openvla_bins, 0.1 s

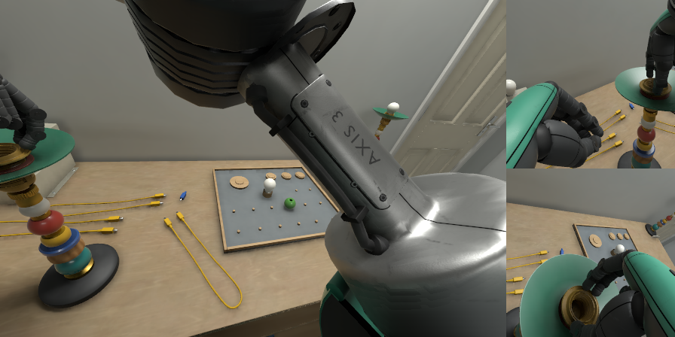R -326 -30 224, -13 81 57, 51 -44 74, 40, tips 17 19 124, 24 74 125, 6 75 126, -10 40 66, -22 40 60. L -476 -1 152, 46 61 65, -5 74 -67, 0, tips 14 -43 123, 21 -52 125, 4 -52 125, -12 -51 122, -28 -53 109. Base. Head -41 24. Camera 472, 15 -82 -55

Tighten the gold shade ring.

128 127 128 133 96 106 95 128 128 128 128 128 128 128 128 128 128 128 128 128 128 128 128 128 128 128 128 128 0 128 128 128 128 128 128 128 128 128 128 128 128 128 128 128 128 128 128 128 128
